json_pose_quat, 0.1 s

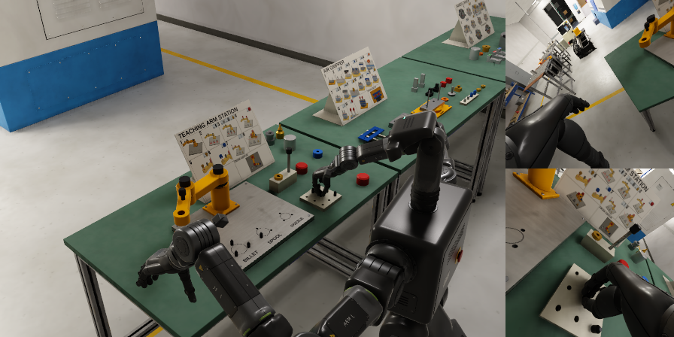R 502 -476 35, 0 0 -100, 99 -17 0, 3, tips 15 38 124, 24 54 126, 6 58 125, -10 40 64, -21 39 58. L 401 477 383, 0 0 -100, -100 1 0, 96, tips 15 12 123, 21 -106 124, 4 -106 125, -13 -107 122, -28 -104 102. Base. Camera -247 1076 1234, 48 -70 -53, -83 -55 -3
{"right": {"position": [0.502, -0.476, 0.035], "rotation": [0.001, 0.765, 0.644, 0.000], "gripper": 0.003, "thumb": [0.015, 0.038, 0.124], "index": [0.024, 0.054, 0.126], "middle": [0.006, 0.058, 0.125], "ring": [-0.010, 0.040, 0.064], "little": [-0.021, 0.039, 0.058]}, "left": {"position": [0.401, 0.477, 0.383], "rotation": [0.002, -0.704, 0.710, 0.000], "gripper": 0.096, "thumb": [0.015, 0.012, 0.123], "index": [0.021, -0.106, 0.124], "middle": [0.004, -0.106, 0.125], "ring": [-0.013, -0.107, 0.122], "little": [-0.028, -0.104, 0.102]}, "base": [0.000, 0.000, 0.000]}

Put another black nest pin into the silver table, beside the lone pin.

{"right": {"position": [0.502, -0.475, 0.049], "gripper": 0.000, "thumb": [0.016, 0.050, 0.120], "index": [0.023, 0.050, 0.123], "middle": [0.006, 0.053, 0.123], "ring": [-0.010, 0.040, 0.061], "little": [-0.020, 0.039, 0.055]}}
